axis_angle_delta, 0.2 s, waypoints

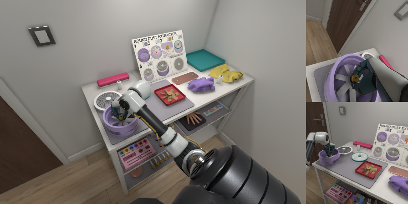R 497 -315 865, 0 0 -100, 96 29 0, 16, tips 14 31 124, 24 62 125, 6 63 125, -10 43 56, -22 42 51. Base. Head -47 42. Camera 74 -66 1426, 47 -54 -69, -73 -68 4

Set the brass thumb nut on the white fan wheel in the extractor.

position: -0.1 0.1 -0.2; rotation: 0.00 0.00 -1.00 24.5; gripper: 0.2; thumb: 0.2 1.9 -0.6; index: -0.2 -1.0 -0.3; middle: 0.0 -0.8 -0.3; ring: 0.0 -0.1 0.0; little: 0.0 0.0 0.0
base: 0.0 0.0 0.0
head: 0.2 0.0
